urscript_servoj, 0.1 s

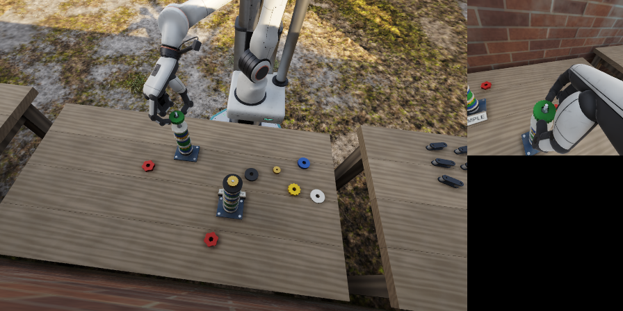R joints 51 -18 123 24 53 -36, 457 -250 243, 28 32 -90, 76 -65 0, 28, tips 22 33 157, 23 100 160, 9 64 89, -14 61 79, -31 60 72. Torso joints 357. Base. Camera 922 -24 853, -49 -2 -87, -11 99 4
servoj([0.8877, -0.3107, 2.1381, 0.4184, 0.9312, -0.6217])
rq_move(203)
set_thumb([0.022, 0.033, 0.157])
set_index([0.023, 0.100, 0.160])
set_middle([0.009, 0.064, 0.089])
set_ring([-0.014, 0.061, 0.079])
set_little([-0.031, 0.060, 0.072])
set_torso([0.357])
set_base([0.000, 0.000, 0.0000])

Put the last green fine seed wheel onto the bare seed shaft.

servoj([0.8870, -0.3063, 2.1547, 0.4355, 0.9101, -0.6325])
rq_move(231)
set_thumb([0.022, 0.040, 0.156])
set_index([0.024, 0.093, 0.158])
set_ring([-0.014, 0.061, 0.080])
set_little([-0.031, 0.059, 0.072])
